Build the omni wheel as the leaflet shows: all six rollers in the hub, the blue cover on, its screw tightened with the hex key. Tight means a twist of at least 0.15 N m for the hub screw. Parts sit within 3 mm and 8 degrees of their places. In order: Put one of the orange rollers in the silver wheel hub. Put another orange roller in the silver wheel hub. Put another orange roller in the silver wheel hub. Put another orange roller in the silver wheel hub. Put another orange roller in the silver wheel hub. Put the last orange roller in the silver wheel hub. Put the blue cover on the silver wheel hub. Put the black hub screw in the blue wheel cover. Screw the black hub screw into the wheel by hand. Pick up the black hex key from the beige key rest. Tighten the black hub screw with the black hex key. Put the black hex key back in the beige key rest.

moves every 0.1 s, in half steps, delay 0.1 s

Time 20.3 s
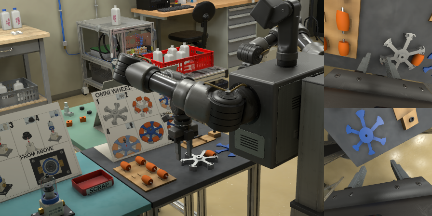C521 R578695710500600500468500595070e626602739 L504706655500600501582500558041e460608625

L421502437
L437504450
L457506465
L473508479
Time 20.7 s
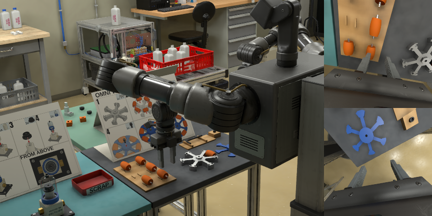C521 R578694710500600500468500595070e626602739 L488707643500600501582500558041e449607607

L487506490
hold
hold
hold
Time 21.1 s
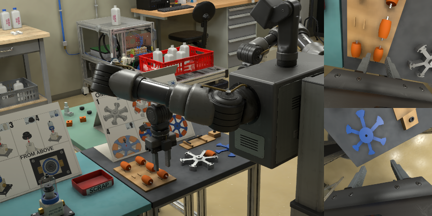C521 R578695710500600500468500595070e626602739 L485708640500600500582500558041e447609603

hold
L500506500
L502516500
L502530500
L502540500
